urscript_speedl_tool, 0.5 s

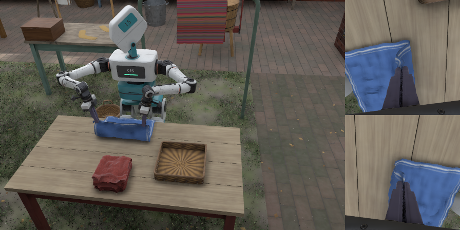R -537 1189 1535, 18 98 -2, 15 -1 99, 2. L -221 1189 1484, -19 98 4, -15 1 -99, 2. Base. Camera 2106, -2 60 80, 100 3 0

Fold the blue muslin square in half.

speedl(in_tool([0.000, 0.114, 0.008, 0.02, -0.10, 0.00]), a=5) # right
rq_move(245) # right
speedl(in_tool([0.007, -0.116, 0.008, -0.03, -0.08, 0.02]), a=5) # left
rq_move(255) # left
set_base([0.000, 0.000, 0.000])
